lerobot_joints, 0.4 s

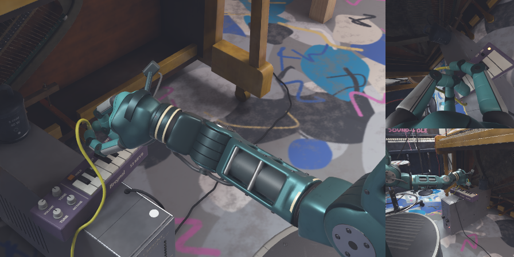R joints 55 3 77 130 -28 50, 447 -380 413, 71 -47 -52, -43 30 -85, 17, tips 0 29 104, 7 4 148, -12 7 151. Torso joints 258. Camera 353 224 979, -10 -71 -69, -99 12 1
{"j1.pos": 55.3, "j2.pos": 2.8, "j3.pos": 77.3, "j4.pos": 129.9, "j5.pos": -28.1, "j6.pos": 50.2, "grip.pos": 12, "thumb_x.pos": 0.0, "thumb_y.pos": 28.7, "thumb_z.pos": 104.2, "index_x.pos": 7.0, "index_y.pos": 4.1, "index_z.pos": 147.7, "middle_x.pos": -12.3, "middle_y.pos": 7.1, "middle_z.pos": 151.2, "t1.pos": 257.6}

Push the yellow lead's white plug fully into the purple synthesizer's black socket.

{"j1.pos": 55.3, "j2.pos": 3.7, "j3.pos": 74.0, "j4.pos": 135.0, "j5.pos": -28.3, "j6.pos": 46.3, "grip.pos": 2, "thumb_x.pos": 0.0, "thumb_y.pos": 28.6, "thumb_z.pos": 104.3, "index_x.pos": -7.4, "index_y.pos": -4.6, "index_z.pos": 137.3, "middle_x.pos": 3.7, "middle_y.pos": -1.9, "middle_z.pos": 141.5, "t1.pos": 257.6}
